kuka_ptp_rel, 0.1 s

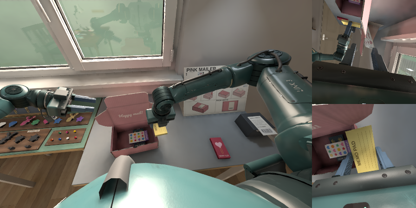R joints 92 36 -108 121 70 -75 92, 396 -112 125, 21 -1 -98, -4 -100 0, 57. L joints 66 58 -70 91 140 -62 100, 483 153 240, -1 -91 -41, 100 -3 4, 40. Torso joints 410. Base. Head -15 45. Camera 108 -21 561, 68 -18 -71, -26 -97 0

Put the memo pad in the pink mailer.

R: PTP_REL {A1 -0.94, A2 -4.97, A3 0.99, A4 -3.55, A5 0.61, A6 -0.74, A7 1.16}
R: GRIP(54.7)
L: PTP_REL {A1 0.15, A2 0.00, A3 0.00, A4 0.08, A5 -0.04, A6 0.00, A7 0.20}
SET_torso({t1 -1.1})
